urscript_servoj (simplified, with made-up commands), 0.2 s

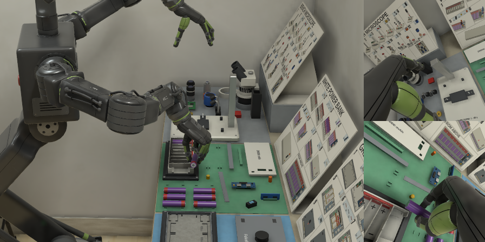R joints 96 60 -107 124 54 -78 86, 436 -258 854, -14 -3 -99, 95 -29 -12, 6, tips 15 32 124, 16 60 125, 7 45 63, -10 43 56, -22 42 51. L joints 112 28 -80 101 78 -95 71, 490 68 1117, 0 0 -100, -100 0 0, 96, tips 15 12 123, 21 -106 124, 4 -106 125, -13 -107 122, -28 -104 102. Torso joints 356. Base. Camera 112 -1842 1743, 16 89 -43, 98 -17 1
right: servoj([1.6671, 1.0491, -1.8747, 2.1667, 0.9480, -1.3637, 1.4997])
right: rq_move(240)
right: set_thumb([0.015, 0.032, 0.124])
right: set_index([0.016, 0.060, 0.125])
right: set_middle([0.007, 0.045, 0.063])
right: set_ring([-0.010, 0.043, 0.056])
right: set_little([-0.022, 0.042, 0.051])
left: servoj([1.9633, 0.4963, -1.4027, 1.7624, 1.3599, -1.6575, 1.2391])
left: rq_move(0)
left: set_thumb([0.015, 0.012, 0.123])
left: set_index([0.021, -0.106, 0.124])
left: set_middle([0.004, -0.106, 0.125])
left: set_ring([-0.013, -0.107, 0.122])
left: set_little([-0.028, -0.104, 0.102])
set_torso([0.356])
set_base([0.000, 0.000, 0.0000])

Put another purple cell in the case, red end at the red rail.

right: servoj([1.6722, 1.0872, -1.8716, 2.1706, 0.9930, -1.2261, 1.1922])
right: rq_move(255)
right: set_thumb([0.016, 0.043, 0.121])
right: set_index([0.018, 0.049, 0.122])
right: set_ring([-0.010, 0.044, 0.055])
right: set_little([-0.022, 0.042, 0.050])
set_base([0.000, 0.000, 0.0002])
